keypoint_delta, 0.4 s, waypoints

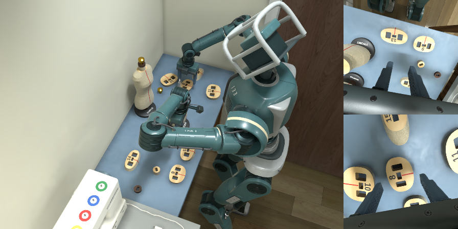R 89 1506 1464, 0 100 0, 90 -1 -44, 77. L 37 1331 1006, 0 100 0, -34 0 -94, 33. Base. Camera 1567, 0 78 63, 100 0 0

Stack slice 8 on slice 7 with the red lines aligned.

R500546501498500502497502500 L500500500 B500500500
